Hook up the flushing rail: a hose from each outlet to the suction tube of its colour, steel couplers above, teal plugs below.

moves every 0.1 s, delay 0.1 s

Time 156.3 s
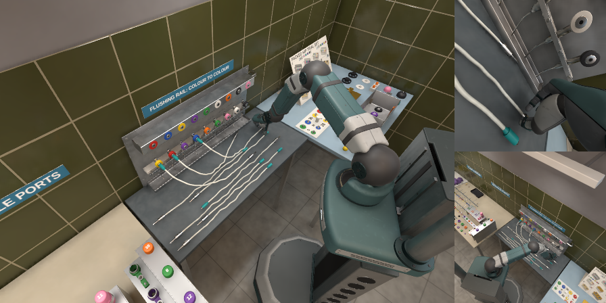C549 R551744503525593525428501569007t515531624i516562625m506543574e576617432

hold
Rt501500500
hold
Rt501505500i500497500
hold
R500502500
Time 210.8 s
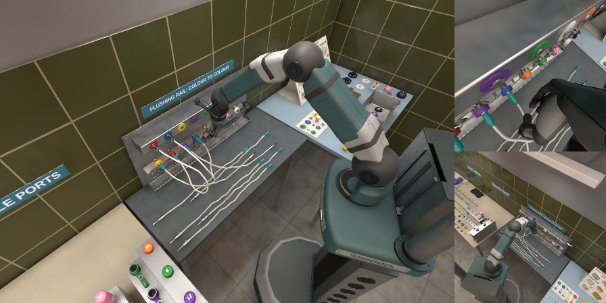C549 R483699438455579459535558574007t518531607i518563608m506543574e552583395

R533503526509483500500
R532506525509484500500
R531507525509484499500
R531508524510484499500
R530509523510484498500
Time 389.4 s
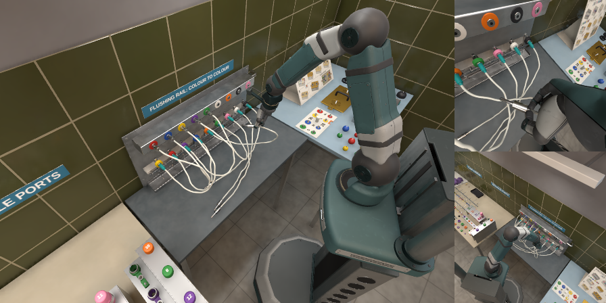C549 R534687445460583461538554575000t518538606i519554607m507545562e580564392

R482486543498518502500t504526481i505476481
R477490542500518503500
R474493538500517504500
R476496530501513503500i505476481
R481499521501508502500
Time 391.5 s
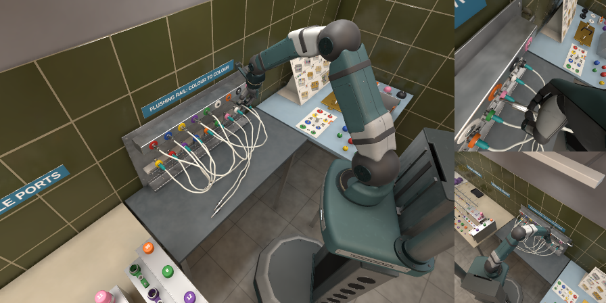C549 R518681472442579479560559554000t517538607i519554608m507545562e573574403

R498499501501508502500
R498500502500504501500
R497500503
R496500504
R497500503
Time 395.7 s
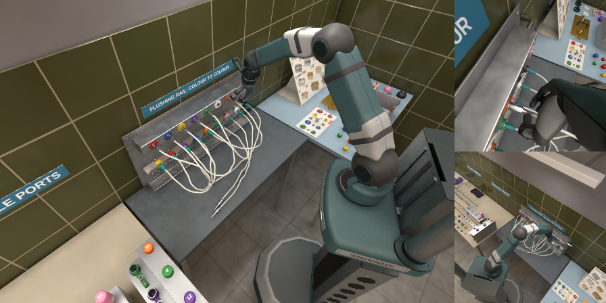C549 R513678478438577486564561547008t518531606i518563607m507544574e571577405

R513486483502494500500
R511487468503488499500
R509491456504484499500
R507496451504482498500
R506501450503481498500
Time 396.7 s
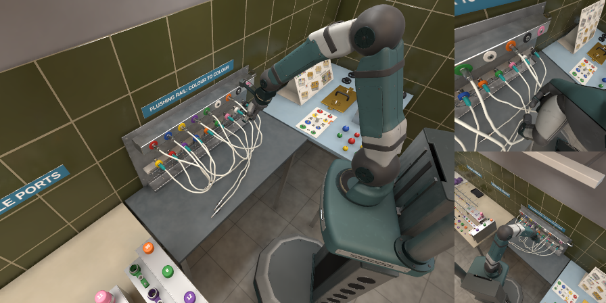C549 R522677437453582466531551580008t518531606i518563607m507544574e582559382

R499520457504481499500
R498522458504481499500
R497524460504481500500
R497525461505481500500
R496526463505482501500
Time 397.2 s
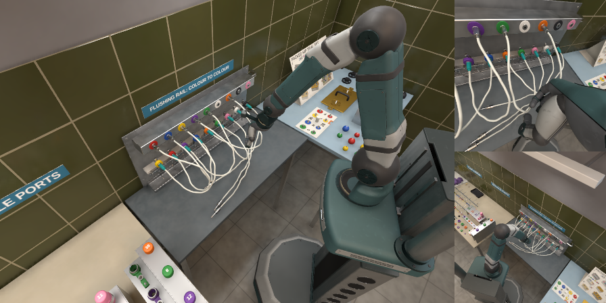C549 R523688415468586460502543590008t518531606i518563607m507544574e579558378

R495528465505482501500
R494529467506482501500
R493531469506482501500
R492532471506482502500
R491533473507482503500
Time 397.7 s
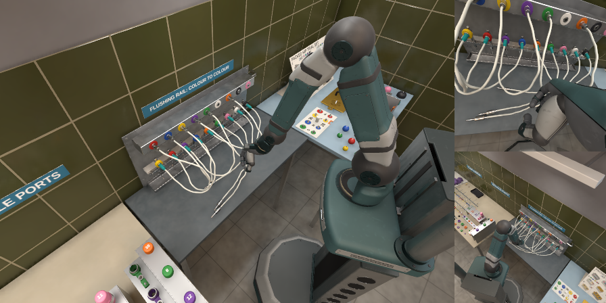C549 R521704398480590460470533590008t518531606i518563607m507544574e568563379

R489535476507482503500
R487536479507483503500
R485537484508483504500
R482538489509484505500
R478538496510485505500
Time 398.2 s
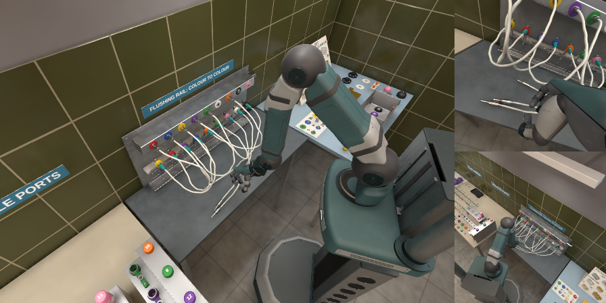C549 R515723388487594468441519579008t518531606i518563607m507544574e548579382

R473536505511485505500
R473530511511488504500
R477521514509492503500
R485512511506495502500
R493505506
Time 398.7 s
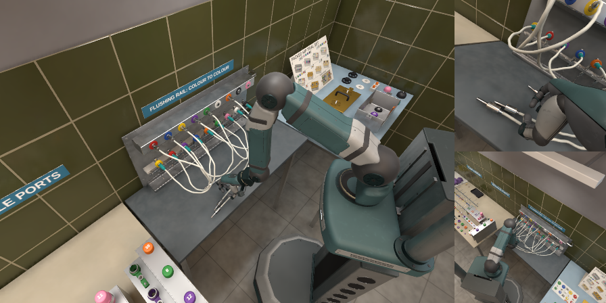C549 R502739392486597482425501566008t518531606i518563607m507544574e535599385

Rm499500501
hold
hold
R496503495500499501500
R492508490499498501500
R490512488499497501500
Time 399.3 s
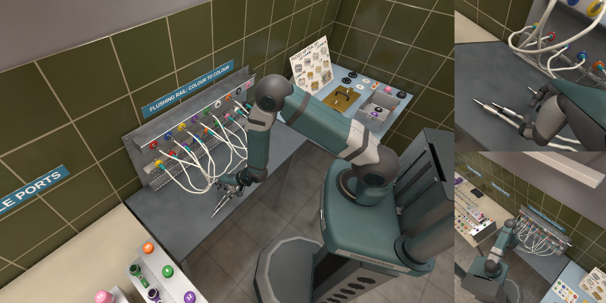C549 R501740392485597483424500565008t518531606i518563607m506544575e533602385

R491513488
R494513493
R498512496500499500500
R500507499
R500502500
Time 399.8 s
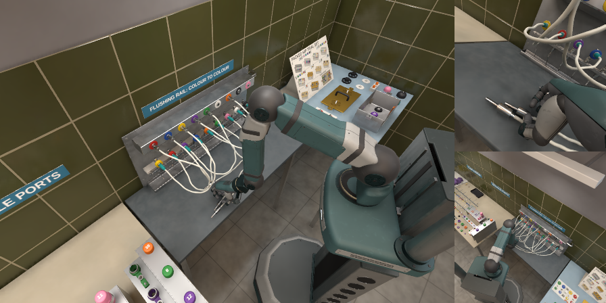C549 R497747388485597481422500562008t518531606i518563607m506544575e530608383

R497500502
R494500504
R493500505500501500500
R494500506
R499500508500502500500
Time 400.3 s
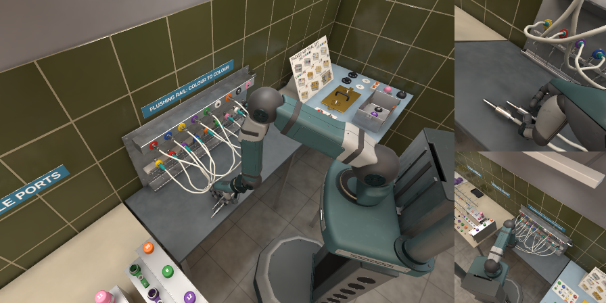C549 R495747389485597482422500562008t518531606i518563607m506544575e530609383

R504501509500502500500
R505503506500502500500
R504506502
R502507500
R501506500
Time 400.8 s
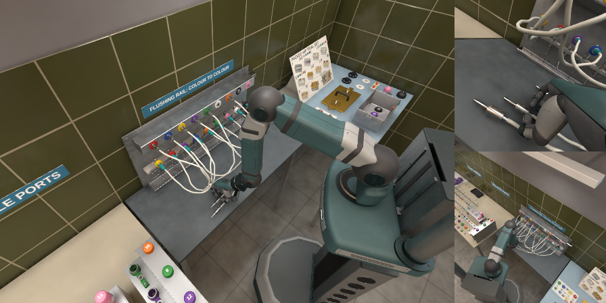C549 R496749392484597482424500565008t518531606i518563607m506544575e530610385

hold
hold
Rt499501500
hold
hold
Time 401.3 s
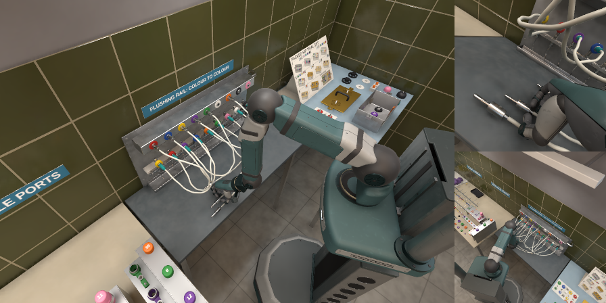C549 R496750392485597482424500565008t518531606i518563607m506544575e530611385

R501501501t499501501
R502502502
hold
R501501501t498500500
R500501501
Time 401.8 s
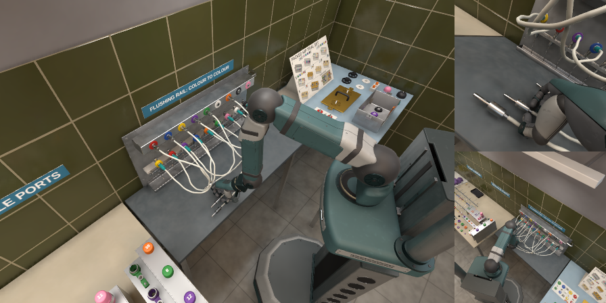C549 R497750392485597482424500565007t519532607i518563607m506544575e530611386

hold
hold
hold
Rt498504500i500496500
Rt499504500
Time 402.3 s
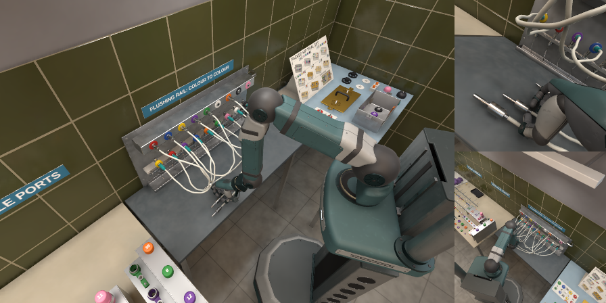C549 R497750393485597482424500565007t518532606i518563607m506544575e530611386

Ri500495500
Rt500503500i501495500
R499501500i501495500
Ri500495500
Rt499498500i500495500
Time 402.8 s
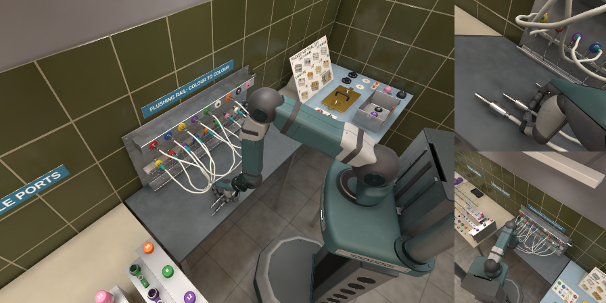C549 R497750393485597482424500565000t518535607i519557608m506543575e530611386

Rt501509495i502491495m500500498
Rt502520487i504483487m501500497
Rt503528481i505478481m501500497
Rt503526482m500500497
R500501500i505478483m500500497
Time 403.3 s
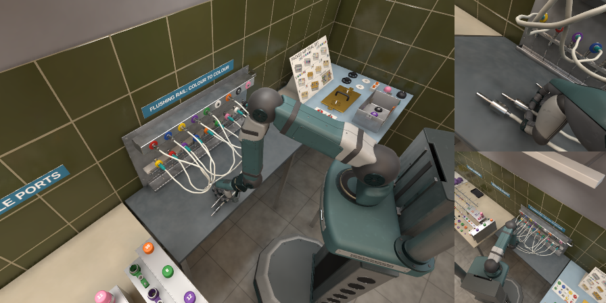C549 R497750393485597482424500565000t518537605i519553606m507543572e530611386

Rt503524483m500500497
R500501500m500500497
Rt503525483m500500497
hold
Rt503525482i505477482m500500497
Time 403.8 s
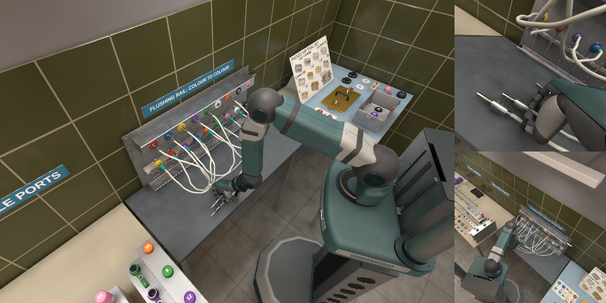C549 R497750393485597482424500565000t518538605i519553607m507544567e530612386

R499497501
R499492501
R499485500m500501498
R500479500
R500479500
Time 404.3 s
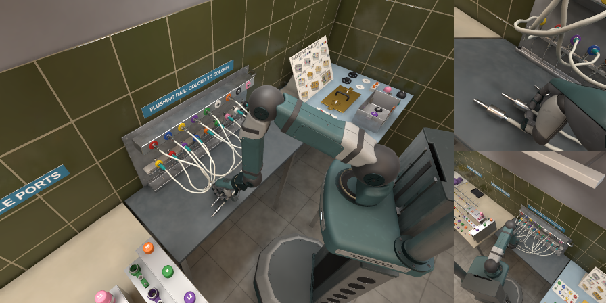C549 R497747393484597482424500565000t518538605i519553607m507544564e531608385

R500483500
R500490500
hold
hold
hold
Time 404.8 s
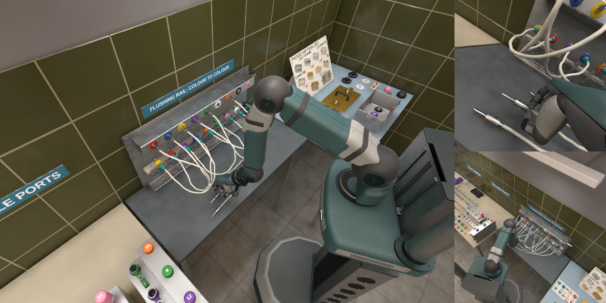C549 R497739393484597482424500565000t518538605i519553607m507545563e533601384

R505489494498501499500
R510476488497501498500
R516464485495503497500
R520457485493505496500
R522453489492508496500
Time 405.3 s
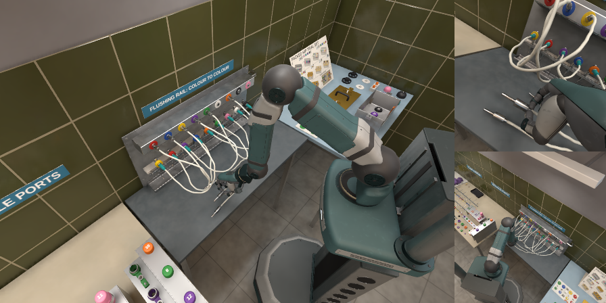C549 R502728388487596477426506567000t518538605i519553607m507545563e537592381

R522452493491511495500
R522454500490514495500
R520458506491515495500
R518464511491516496500
R515469514492517496500
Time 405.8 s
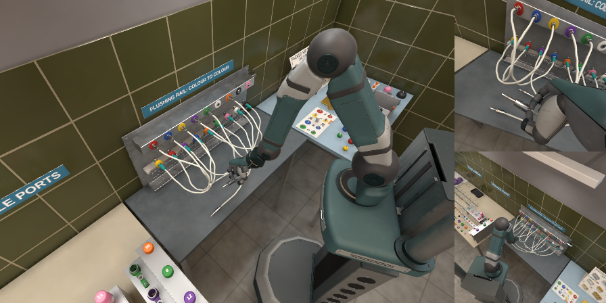C549 R513705387487593465444522580000t518538605i519553607m507545563e558567375

R513473518492518497500
R511476521493518497500
R510479523493517497500
R509481525494517498500
R507483526494518498500
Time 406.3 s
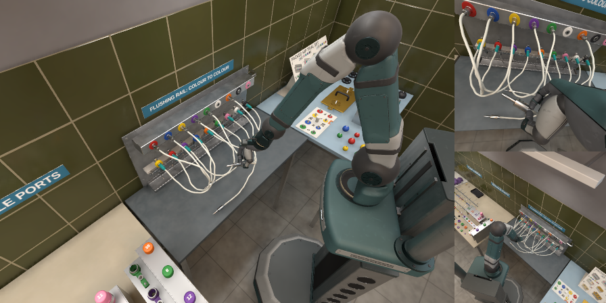C549 R519691396479588458473536589000t518538605i519553607m507545563e575558372

R507485528494518499500
R505486530495518499500
R504488531495518499500
R502489533495518499500
R501491535495518499500
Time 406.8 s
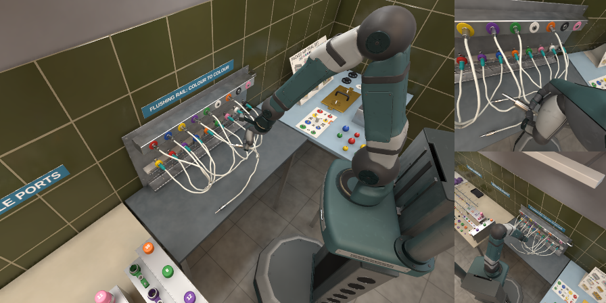C549 R520684411466584458504546589000t518538605i519553607m507545563e581556373

R499493536495518500500
R498495538496518500500
R495497540496518500500
R493498542495518500500
R490501544496518500500
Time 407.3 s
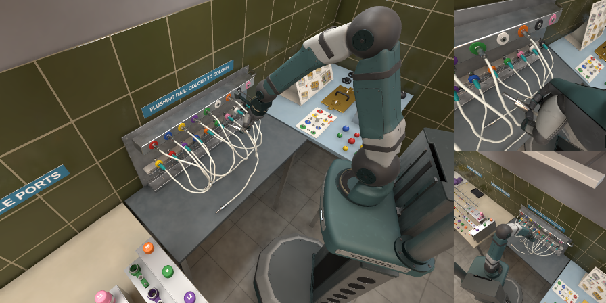C549 R518681430454581464532553578000t518538605i519553607m507545563e579559380

R487503545496519501500
R483505545496518501500
R480507543496517500500
R482506533497513500500
R486503522498508500500
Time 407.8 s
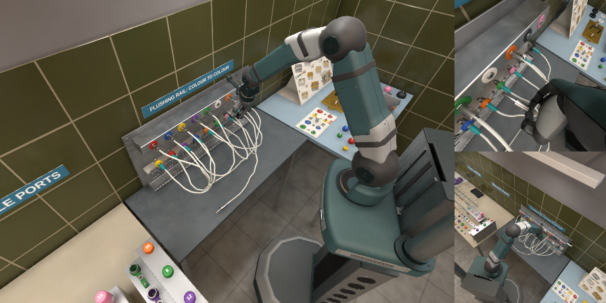C549 R508683453443578474554559559000t518538605i519553607m507545563e571569394

R493501510
R498500503
hold
hold
hold
R498500501499502500500
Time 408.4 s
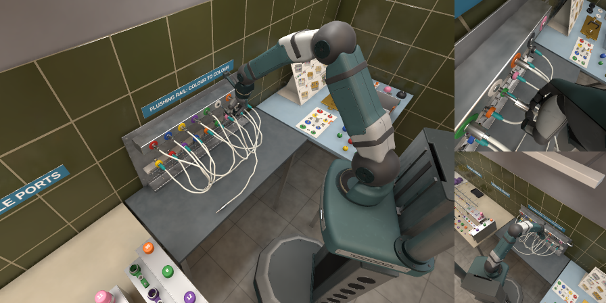C549 R505683457442578475557560556000t518538605i519553607m507545563e568573397

R495500502498504499500
R495500503497504498500
R495500503497503498500
R496500503
R497500503
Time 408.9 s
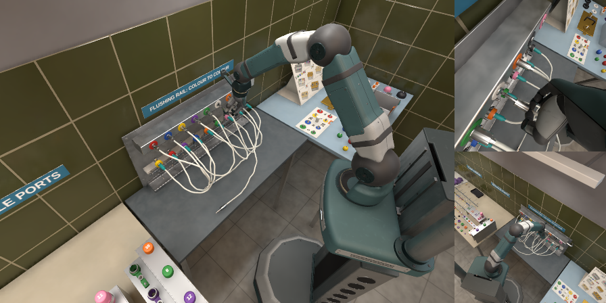C549 R503684458442578475561561551000t518538605i519553607m507545563e566575399

R497499503
R497500503
R498500502
hold
hold
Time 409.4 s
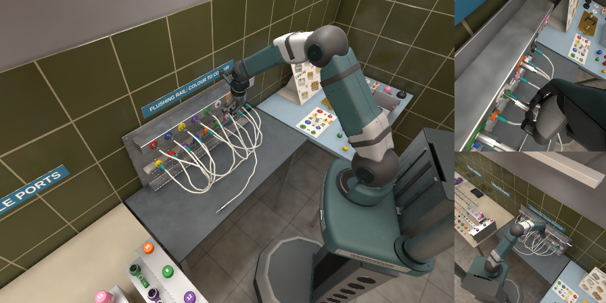C549 R502684460442578475561561551000t518538605i519553607m507545563e565576400

hold
R500499501
hold
R501498501
R502496502500501500500
R502496502
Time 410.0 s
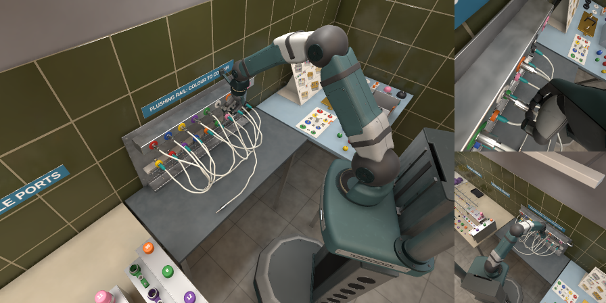C549 R502683460442578475561561550000t518538605i519553607m507545563e565576400

R501497503
R497498505
R493499507
R491499508
R490499510
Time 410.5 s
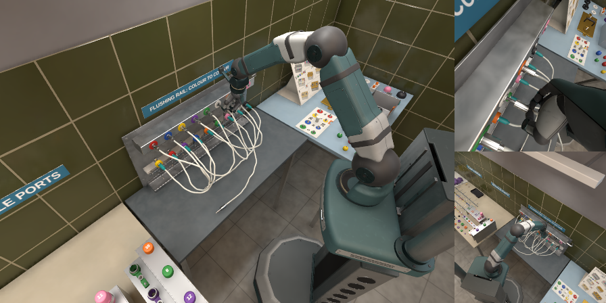C549 R501682462442578476561561550000t517539605i519554607m507545563e565577401

R490500510
R489498511
R487499512501499501500
R485499514
hold
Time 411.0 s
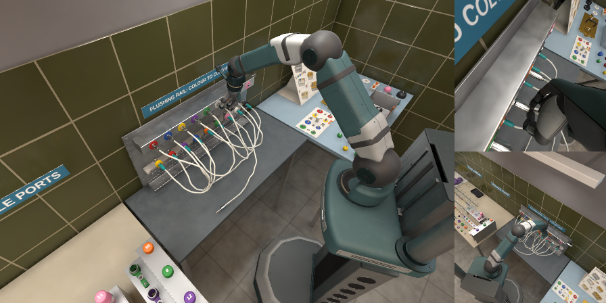C549 R498682465442578476561561550000t515539604i519554608m507545563e563580403

hold
hold
R492499508
hold
R491500509
R489500510
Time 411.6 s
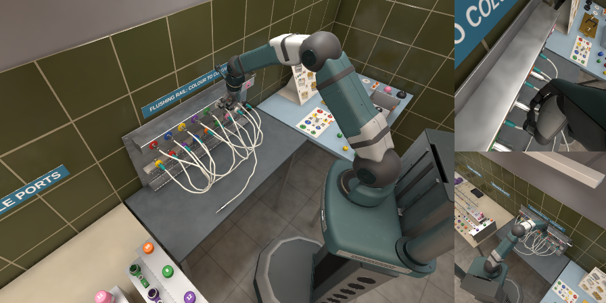C549 R498682466442578476562561550000t515539604i519554608m507545563e562581403

R489500511
hold
hold
R493500507
R497501504
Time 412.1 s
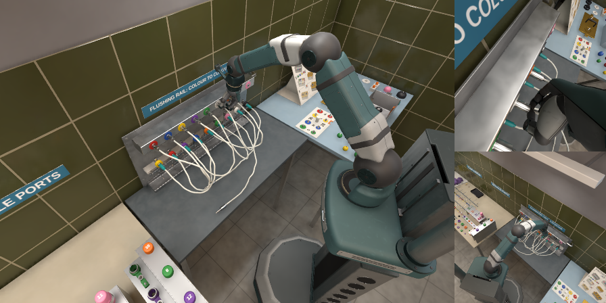C549 R498682466442578476562561549000t515539604i519554608m507545563e562581403

R500501501
R503500498500499500500
R503500498
hold
Rt505522486i506477480
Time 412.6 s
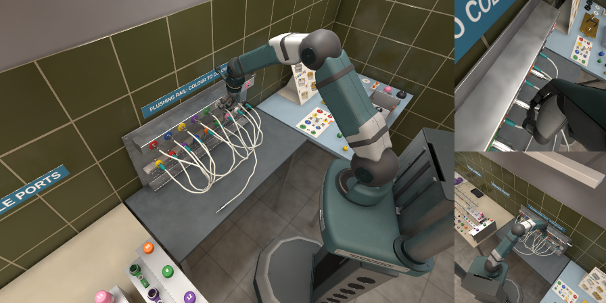C549 R497682464442578476561561551000t518542602i520550607m507545563e563579402

R505498503t504522485i505479481
R505497503t505523484i505479481
Rt506524483i506479480
Ri506478478
Ri506479479
R504498502t505516490i504487487m500500502
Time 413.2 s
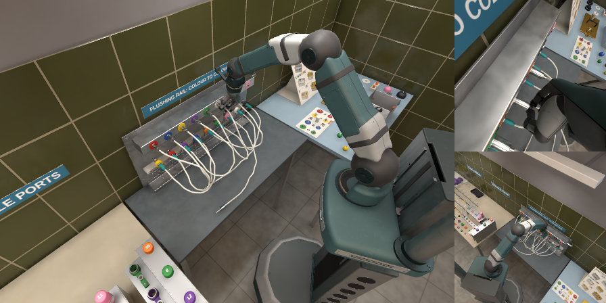C549 R498683464442578476561561551000t516542605i520548608m507545562e563579402

Rt503500499i500503496m500499504
Rt502490502i498514500m500500507
Rt502489502i498514499m500499506
Rt501490501i498512500m500500503
Rt501495500i500504500m500500502
R499500498t500499500i500500501m500500504
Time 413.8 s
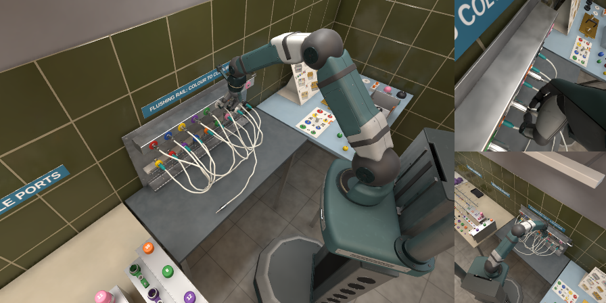C549 R499682465442578476561561550007t518531607i518563607m507543570e564579402

R499500499t500502500
hold
R501498500i500499500
R504491498
R507484496
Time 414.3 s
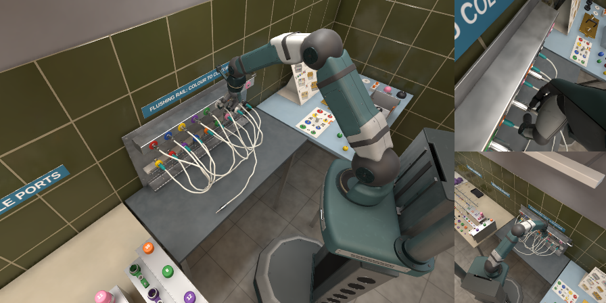C549 R499682465442578476561561550007t518531607i518563608m507543574e564579402

R509479494501499500500
R509480489502497501500
R508482477504492502500
R508485464505487502500
R507491455506484502500
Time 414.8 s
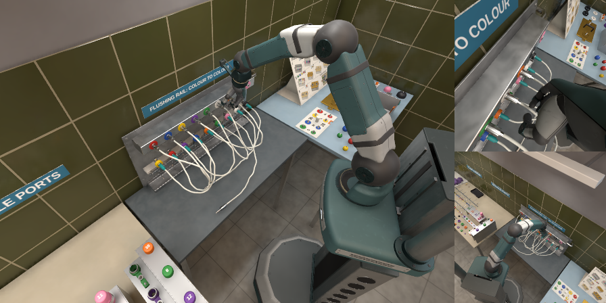C549 R503673459442578475557560556007t518532607i518563608m507543574e569570395

R505499451506483502500
R504506451507482502500
R503509453507482502500
R502512454506483502500
R501515456506483502500
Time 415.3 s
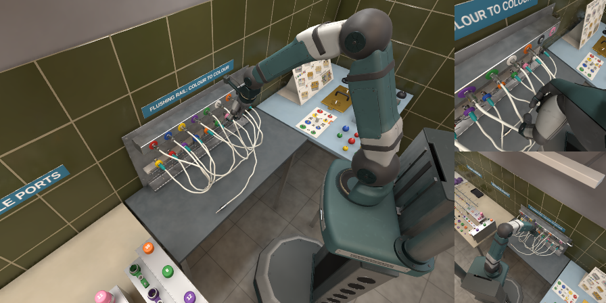C549 R506672434447579467534554577007t518532607i518563608m507543574e577560381

R500518458507482502500
R500520460507482502500
R500521462507483502500
R499523464507483502500
R499525466507483502500
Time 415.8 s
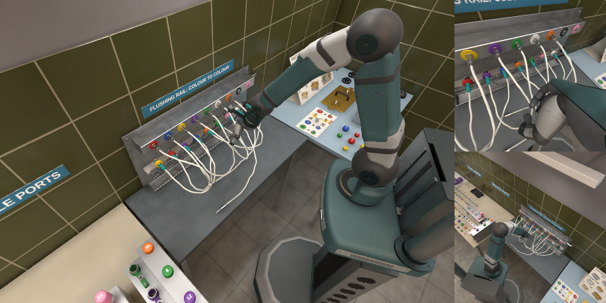C549 R508682413456581462505544590007t518532607i518563608m507543574e576558375

R499527468507483502500
R499529470507483502500
R498531472508483502500
R498533474508483502500
R498534477508483502500
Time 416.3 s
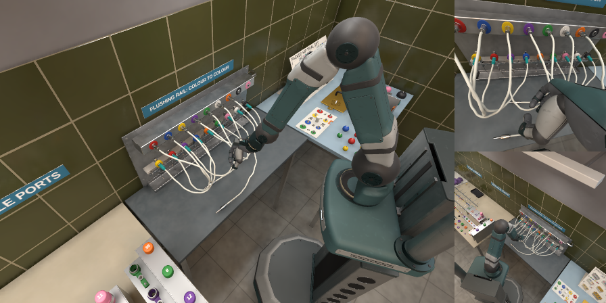C549 R508697397465585461474531591007t518532607i518563608m507543574e566563375

R498536480509484502500
R498538483509484502500
R498541486510484502500
R498544489511484502500
R497547493511485502500
